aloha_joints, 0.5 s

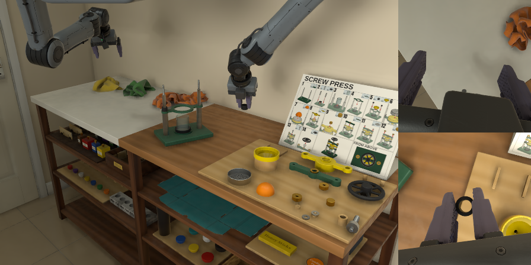R joints 50 69 -114 116 7 -48 -84, 363 -327 210, 54 -4 -84, -7 -100 0, 23. L joints 12 10 -2 94 3 -74 18, 608 324 320, 54 16 -83, 31 -95 2, 94. Torso joints 781. Base. Camera -896 -480 648, 89 23 -40, 24 -97 -2
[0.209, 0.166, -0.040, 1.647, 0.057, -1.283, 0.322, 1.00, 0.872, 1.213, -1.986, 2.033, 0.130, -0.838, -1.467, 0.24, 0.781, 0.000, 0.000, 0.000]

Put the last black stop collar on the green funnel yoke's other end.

[0.208, 0.166, -0.040, 1.644, 0.056, -1.280, 0.322, 1.00, 1.058, 1.074, -1.872, 2.056, -0.286, -0.757, -1.420, 0.00, 0.782, 0.000, 0.000, 0.000]
